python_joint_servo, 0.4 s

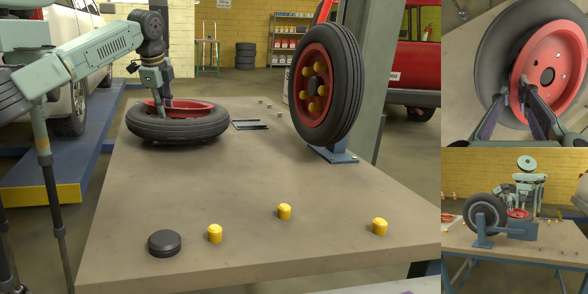R joints 68 93 -62 123 -65 94 -108, 602 22 117, 6 31 -95, 20 93 32, 15. Torso joints 618. Base. Camera 885 -872 357, -12 93 -35, 99 14 3
arm.servo_j([1.192, 1.619, -1.090, 2.150, -1.143, 1.636, -1.881])
arm.gripper.move(0.015)
torso.move(0.618)
base.move(0.000, 0.000, 0.000)

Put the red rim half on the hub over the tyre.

arm.servo_j([1.192, 1.621, -1.090, 2.154, -1.143, 1.635, -1.879])
arm.gripper.move(0.036)
